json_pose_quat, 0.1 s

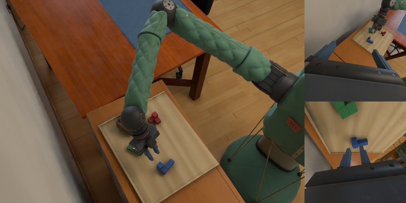R 687 -352 97, -5 46 -89, -99 -13 -1, 26. L 747 4 311, 26 -78 -57, -95 -30 -2, 110. Camera 979 -54 1216, -35 -37 -86, -72 69 0
{"right": {"position": [0.687, -0.352, 0.097], "rotation": [0.161, -0.731, 0.640, 0.173], "gripper": 0.026}, "left": {"position": [0.747, 0.004, 0.311], "rotation": [0.265, 0.713, -0.528, 0.377], "gripper": 0.110}}

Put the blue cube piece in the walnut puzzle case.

{"right": {"position": [0.687, -0.342, 0.087], "rotation": [0.192, -0.719, 0.632, 0.217]}, "left": {"rotation": [0.265, 0.712, -0.528, 0.378]}}
